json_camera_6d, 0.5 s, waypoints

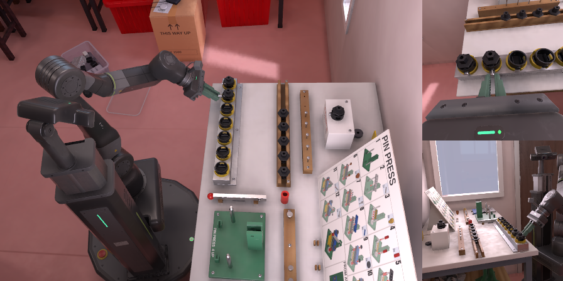R 16 -161 1454, 77 41 49, -9 83 -55, 9. Base. Camera 1155, -11 -56 -82
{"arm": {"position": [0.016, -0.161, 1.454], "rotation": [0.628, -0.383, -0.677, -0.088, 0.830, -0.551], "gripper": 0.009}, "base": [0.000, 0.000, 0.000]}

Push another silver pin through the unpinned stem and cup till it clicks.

{"arm": {"position": [0.020, -0.161, 1.453], "rotation": [0.623, -0.386, -0.680, -0.087, 0.830, -0.551], "gripper": 0.024}, "base": [0.000, 0.000, -0.001]}
